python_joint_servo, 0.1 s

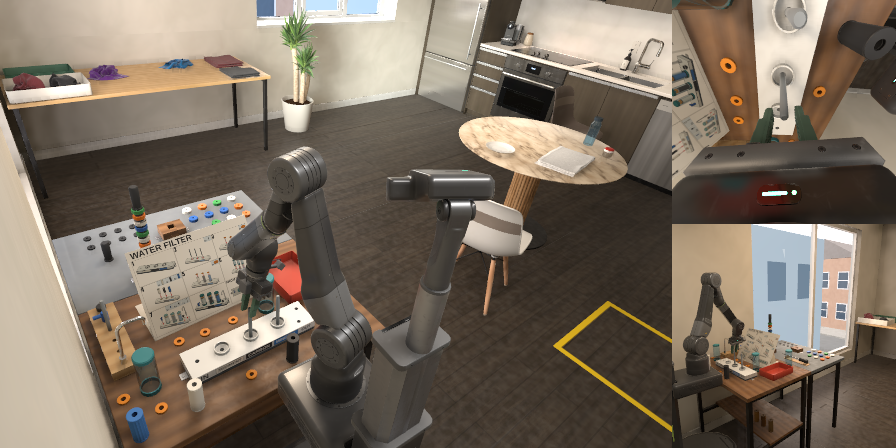R joints -19 29 111 23 42 77, 387 112 162, -6 26 -96, -97 -24 0, 30. Torso joints 479. Base. Camera -510 480 1141, 66 -50 -56, -55 -83 8
arm.servo_j([-0.333, 0.502, 1.933, 0.408, 0.725, 1.351])
arm.gripper.move(0.030)
torso.move(0.479)
base.move(0.000, 0.000, 0.000)

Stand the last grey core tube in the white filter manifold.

arm.servo_j([-0.367, 0.445, 1.885, 0.370, 0.807, 1.464])
